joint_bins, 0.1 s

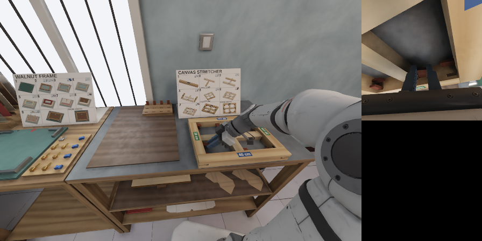R joints 5 -2 126 40 63 69, 422 99 28, 4 57 -82, -100 7 0, 19. Torso joints 255. Base. Camera 9 166 461, 79 15 -60, 18 -98 0

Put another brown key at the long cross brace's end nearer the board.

128 128 128 128 128 128 78 128 128 128 128
